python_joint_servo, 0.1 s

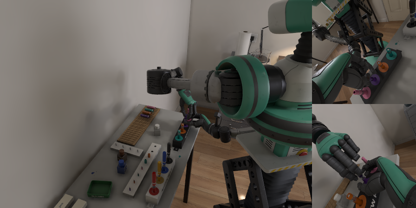R joints 23 5 -78 75 110 45 4, 417 197 75, 45 87 -21, 89 -46 1, 27, tips 15 26 124, 23 69 125, 6 69 125, -10 41 62, -21 39 57. L joints 77 42 -96 75 116 -89 -120, 417 199 112, -1 0 -100, 86 50 -1, 10, tips 22 -39 121, 24 -64 125, 6 -65 125, -10 -40 66, -22 -40 59. Torso joints 322. Base. Camera -551 608 840, 82 -21 -54, -24 -97 0
right.servo_j([0.393, 0.092, -1.356, 1.310, 1.913, 0.792, 0.066])
right.gripper.move(0.027)
right.move_thumb(0.015, 0.026, 0.124)
right.move_index(0.023, 0.069, 0.125)
right.move_middle(0.006, 0.069, 0.125)
right.move_ring(-0.010, 0.041, 0.062)
right.move_little(-0.021, 0.039, 0.057)
left.servo_j([1.340, 0.730, -1.672, 1.316, 2.024, -1.556, -2.098])
left.gripper.move(0.010)
left.move_thumb(0.022, -0.039, 0.121)
left.move_index(0.024, -0.064, 0.125)
left.move_middle(0.006, -0.065, 0.125)
left.move_ring(-0.010, -0.040, 0.066)
left.move_little(-0.022, -0.040, 0.059)
torso.move(0.322)
base.move(0.000, 0.000, 0.000)

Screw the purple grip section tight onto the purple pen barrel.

right.servo_j([0.398, 0.090, -1.354, 1.302, 1.915, 0.786, 0.071])
right.gripper.move(0.026)
right.move_thumb(0.015, 0.026, 0.125)
right.move_index(0.023, 0.068, 0.125)
right.move_middle(0.006, 0.068, 0.125)
right.move_ring(-0.010, 0.041, 0.064)
right.move_little(-0.022, 0.039, 0.059)
left.servo_j([1.342, 0.701, -1.670, 1.272, 2.025, -1.564, -2.111])
left.gripper.move(0.041)
left.move_thumb(-0.002, -0.007, 0.123)
left.move_ring(-0.010, -0.041, 0.066)
left.move_little(-0.021, -0.039, 0.059)
